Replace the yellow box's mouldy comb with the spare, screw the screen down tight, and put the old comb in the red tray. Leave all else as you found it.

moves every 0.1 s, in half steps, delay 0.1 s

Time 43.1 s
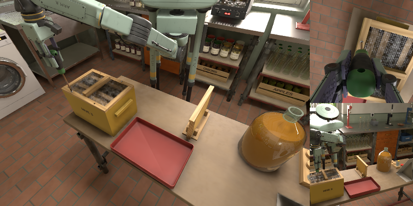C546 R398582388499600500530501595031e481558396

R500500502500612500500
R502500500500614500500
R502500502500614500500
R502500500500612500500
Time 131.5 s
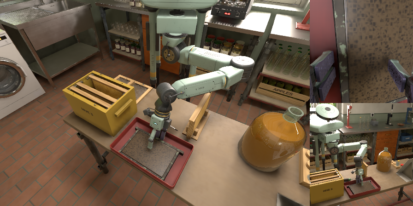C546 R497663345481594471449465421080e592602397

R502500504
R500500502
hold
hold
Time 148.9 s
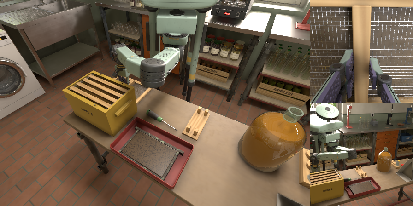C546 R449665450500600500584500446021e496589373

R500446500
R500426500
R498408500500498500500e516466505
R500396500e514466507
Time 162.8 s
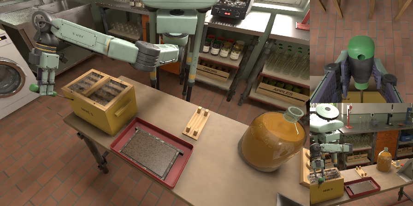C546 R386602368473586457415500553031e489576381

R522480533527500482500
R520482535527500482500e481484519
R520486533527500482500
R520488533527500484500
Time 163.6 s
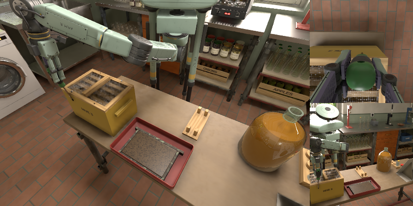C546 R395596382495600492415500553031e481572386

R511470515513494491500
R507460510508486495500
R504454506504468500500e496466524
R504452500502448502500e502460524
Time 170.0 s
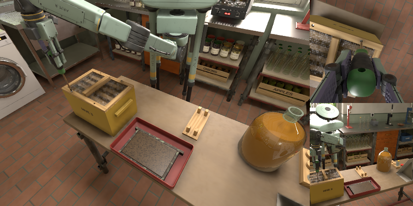C546 R399582388499600500406500534031e479563394

R498506498500610500500e498502498
R496506500500610498500
R498506500498602500500e500500498
R498506500500564500500
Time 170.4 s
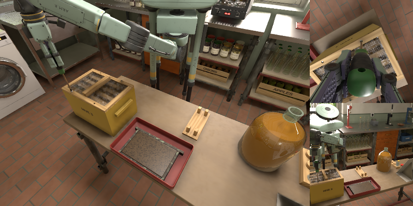C546 R399582388500600500460500592031e479563394

R500506498500524500500
hold
hold
R498498498500496500500
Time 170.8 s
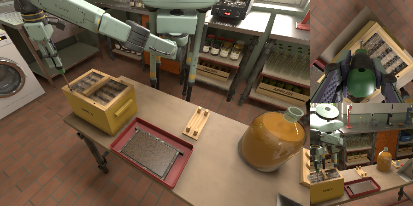C546 R399582388499600500478500598031e479563394

R498490498500486498500e499484514
R500490500500450500500e503478514
R502492500498414500500
R502498498500396500500
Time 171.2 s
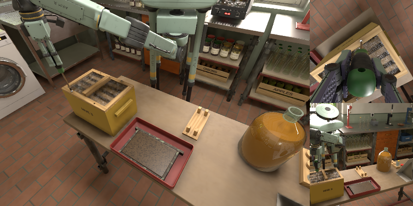C546 R398581388500600500462500592031e479560396

R500500498500390500500
R502500498500386500500
R502498500500388500500e504498498
R502500500500390500500
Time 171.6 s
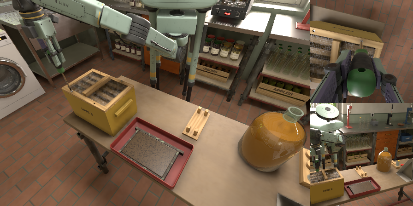C546 R399581387500600499403500524031e480558397

R502502500500386500500e502502498
R502500502500388500500
R502500502500388500500e502502498
R502498502500388500500
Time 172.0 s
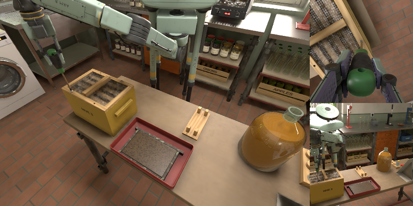C546 R399581387500600499419500441031e480558397

R502500502500388500500e502502498
R500500502500386500500
R500500502500388500500e500502500
R500498502500386500500
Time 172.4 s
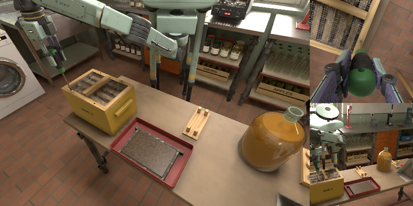C546 R399581388501600500491500400031e481558396

R500500502500386500500e500502500
R498500502500386500500
R498500502500388500500e498502500
R498498502500386500500
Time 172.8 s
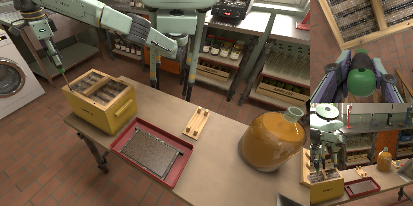C546 R399581388500600500570500429031e480558397

R498500500500388500500e498502498
R498500500500386500500
R498502500500388500500e498502500
R500500500500384500500
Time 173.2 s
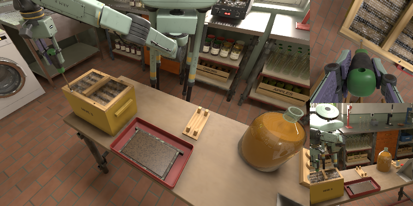C546 R399581388500600500600500506031e480558396

R500500500500394500500e498502500
R500506500500434500500
R498512500500486500500
R500508498500546500500
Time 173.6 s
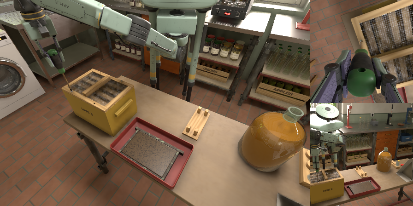C546 R399582388500600500578500563031e480559396

R500508500500592500500
R500508500500610500500
R502506498500614500500
R502506498502614500500
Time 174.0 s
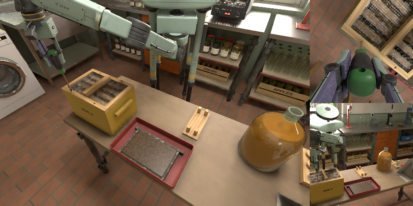C546 R399582388500600500600500502031e480560395

R502506498500616500500
R500506498500616498500e500506498
R500506498500614498500
R500506498500614500500e502500498
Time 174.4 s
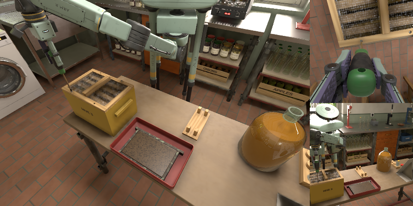C546 R399582388500600500566500425031e479562394

R502506496500616500500
R500506496500616500500e500502498
R500506496500616498500
R498506496500614498500e498500500
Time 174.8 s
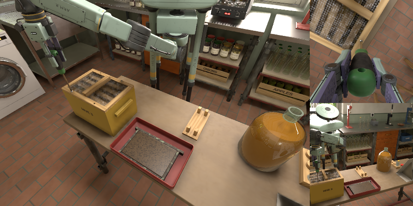C546 R399582388500600500486500401031e480562394

R498506498500614500500
R498506498500616500500e500502498
R498506498500614500500
R498506498500616500500e498502500
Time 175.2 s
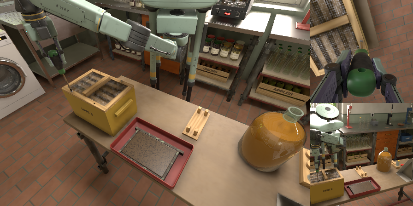C546 R399582388500600500416500446031e480562394

R498506498500616500500
R496506498500616500500e498500500
R496506500500614500500
R496506500500616500500e500500500
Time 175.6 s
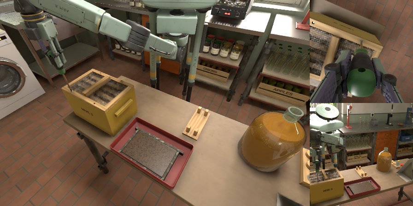C546 R399582387500600500404499529031e479563394

R498506500500616500500
R498506500500614500500e500502500
R498506500500606500500
R498504500500566500500
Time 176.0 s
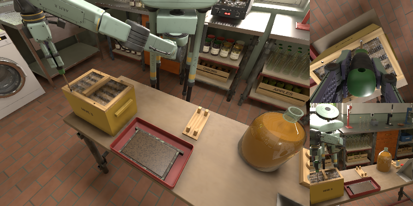C546 R399582388500600500451500587031e479563394

hold
hold
hold
R500496500500498500500e504490506
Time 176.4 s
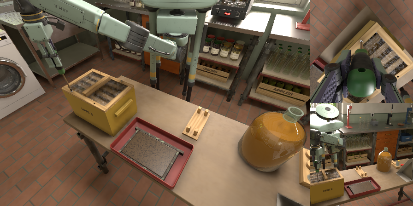C546 R399582388500600500478500598031e478563394

R500490500500486500500e503482510
R500490498500452500500e503484510
R502496498500416500500
R502498498500396500500
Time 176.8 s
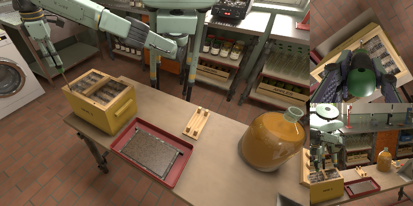C546 R398581388500600500461500592031e479560396

R502498498500388500500
R500500500500386500500
R502500500500384500500e502498500
R502500500500388500500
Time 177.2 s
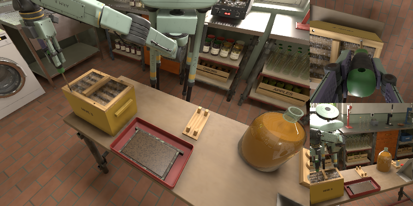C546 R399581387500600500403500523031e480558397

R502500500500390500500e502502498
R502498502500386500500
R502500502500386500500e500502498
R502500502500388500500
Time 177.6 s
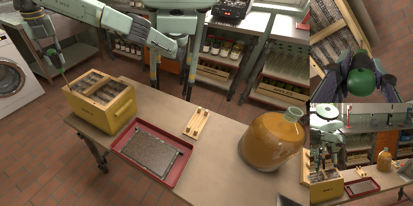C546 R399581387500600499419500441031e481558396

R502500502502388500500e500500498
R500498502500384500500
R500500500500386500500e500502498
R500500502500388500500
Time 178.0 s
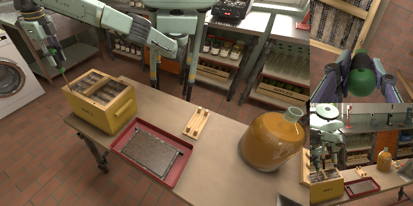C546 R399581388500600500491500400031e481558396

R500502502500386500500e500502498
R498500502500386500500
R498500502500388500500e498502500
R500498502500388500500
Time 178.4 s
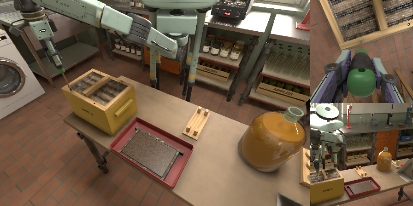C546 R399581388500600500570500429031e481558396

R498500500500388500500e498502500
R498498500500388500500
R498500500500386500500e496502500
R498500500500388500500
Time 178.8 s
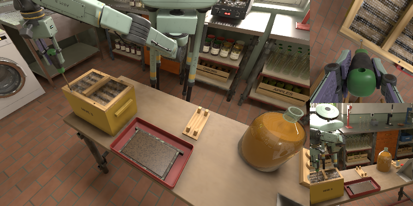C546 R399581388500600500600500507031e480558397

R498502500502396500500e498502500
R500506500500436500500
R500512500500484500500
R500510500500544500500
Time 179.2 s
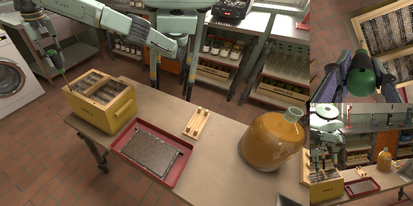C546 R399582388500600500578500563031e480558396

R500506500500592500500
R500506500500612500500
R502506498500616500500
R502504498500614500500
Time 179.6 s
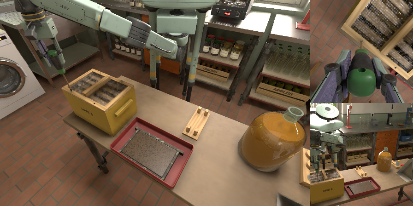C546 R399582388500600500599500511031e480560395

R502504498500614500500
R500504498500612500500
R500504498500614500500e500504498
R500504498500614500500
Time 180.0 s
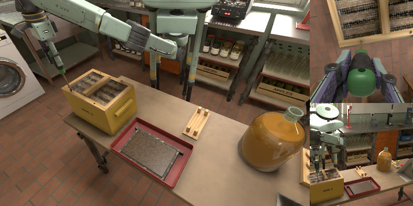C546 R399582388500600500574500432031e479563393

R500504496500616500500e502500498
R500504496500616500500
R500504496500614500500e500500500
R498504498500614500500
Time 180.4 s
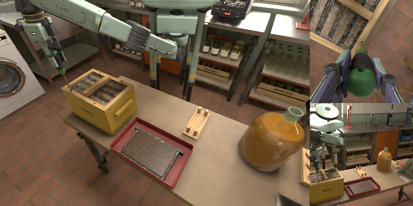C546 R399582388500600500496500400031e480563393

R498504498500616500500e500500500
R498504498500616500500
R498504498500616500500e500500500
R498504498500614500500
